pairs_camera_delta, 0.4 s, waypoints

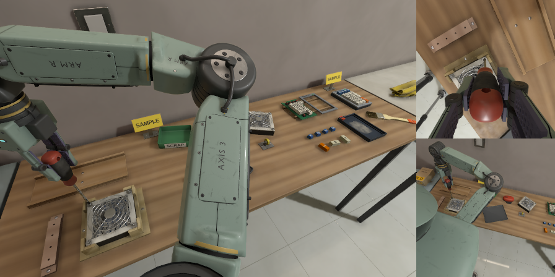R -331 62 424, 0 73 69, 9 -68 72, 31. Base. Head -20 44. Camera 540, 0 -72 -69

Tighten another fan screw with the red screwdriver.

position x=+2 y=+1 z=+2 rotation rx=+0.2 ry=+16.2 rz=+15.2 grip=-9 | base forward=+0 left=+0 turn_left=+0.0
